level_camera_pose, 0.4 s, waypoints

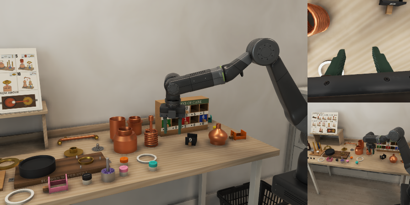R 84 405 1160, 1 100 9, 99 0 -13, 52. Base. Camera 506, 0 23 97, 100 0 0
R521601540501600509599500487052 B500500500

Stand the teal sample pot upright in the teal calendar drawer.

R503607505500600501589500454052
